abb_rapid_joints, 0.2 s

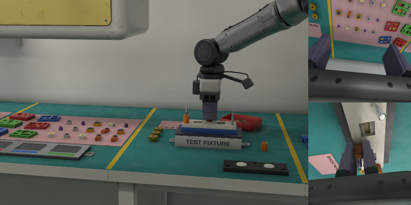R joints 79 45 -113 102 74 -62 -28, 477 -243 79, 0 0 -100, -100 0 0, 15. L joints 81 34 -82 116 85 -96 80, 448 107 295, 0 0 -100, 0 100 0, 94. Torso joints 402. Base. Camera -658 -294 369, 96 18 -22, 18 -98 0
T_ROB_R: MoveAbsJ [78.8,45.1,-112.9,101.5,74.5,-61.9,-28.0], vmax, fine, tool0;
T_ROB_R: g_MoveTo 14.6;
T_ROB_L: MoveAbsJ [81.5,34.5,-81.6,115.7,85.2,-96.2,80.5], vmax, fine, tool0;
T_ROB_L: g_MoveTo 94.0;
Set_torso [401.6];
Set_base [0.0,0.0,0.0];

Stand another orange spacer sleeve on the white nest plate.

T_ROB_R: MoveAbsJ [78.8,45.0,-112.9,101.5,74.4,-61.9,-28.0], vmax, fine, tool0;
T_ROB_R: g_MoveTo 27.6;
